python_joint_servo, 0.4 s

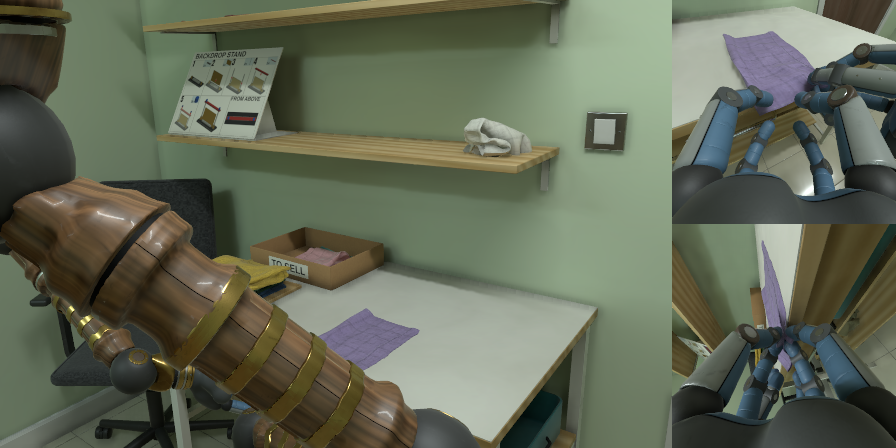R joints 59 53 -135 107 -51 -53 -28, 666 -80 9, 92 31 -24, -39 61 -69, 3, tips 0 -11 178, 13 2 178, 0 11 178, -10 -1 178. L joints 44 62 -139 109 -45 -58 -112, 633 9 1, 84 -45 -31, -15 -72 67, 49, tips 0 34 179, 34 0 179, 0 -34 179, -34 0 179. Torso joints 332. Base. Camera -99 -731 617, 76 59 -28, 61 -79 -4
right.servo_j([1.037, 0.932, -2.358, 1.874, -0.893, -0.927, -0.495])
right.gripper.move(0.003)
right.move_thumb(0.000, -0.011, 0.178)
right.move_index(0.013, 0.002, 0.178)
right.move_middle(0.000, 0.011, 0.178)
right.move_ring(-0.010, -0.001, 0.178)
left.servo_j([0.771, 1.083, -2.422, 1.905, -0.779, -1.007, -1.961])
left.gripper.move(0.049)
left.move_thumb(0.000, 0.034, 0.179)
left.move_index(0.034, 0.000, 0.179)
left.move_middle(0.000, -0.034, 0.179)
left.move_ring(-0.034, 0.000, 0.179)
torso.move(0.332)
base.move(0.000, 0.000, 0.000)

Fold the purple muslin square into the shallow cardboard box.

right.gripper.move(0.000)
right.move_thumb(0.000, 0.011, 0.163)
right.move_index(-0.019, 0.000, 0.155)
right.move_middle(0.000, -0.021, 0.154)
right.move_ring(0.021, 0.000, 0.155)
left.servo_j([0.766, 1.116, -2.428, 1.862, -0.838, -0.905, -1.891])
left.gripper.move(0.034)
left.move_thumb(0.000, 0.027, 0.176)
left.move_index(0.024, 0.000, 0.175)
left.move_middle(0.000, -0.023, 0.175)
left.move_ring(-0.023, 0.000, 0.175)
